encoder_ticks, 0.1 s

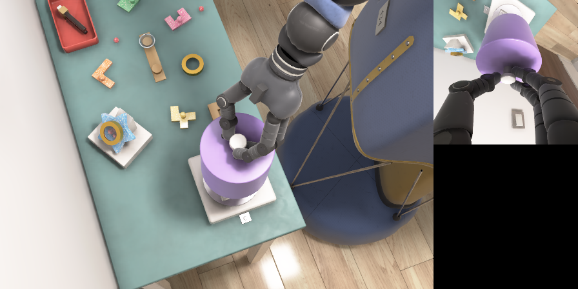R joints 131 7 -82 131 -68 4 90, 448 245 294, 38 40 -84, -71 70 1, 18, tips 0 -20 175, 15 20 177, -15 21 178. Torso joints 515. Camera 472 556 1202, 1 -31 -95, -100 -4 0
3533,2131,1116,3544,1275,2095,3068,18,0,-20,175,15,20,177,-15,21,178,515

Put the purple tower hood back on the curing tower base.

3529,2127,1110,3544,1274,2090,3066,3,0,3,165,15,3,171,-15,2,171,515
